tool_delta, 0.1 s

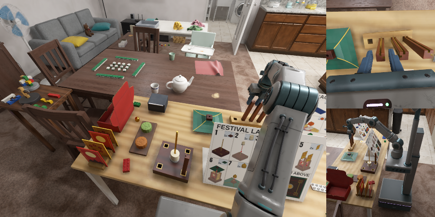R 508 548 617, 0 99 10, 99 2 -16, 34. Base. Camera 725, 0 69 72, 100 0 0

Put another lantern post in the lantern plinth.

R500500500500500500466 B500500500
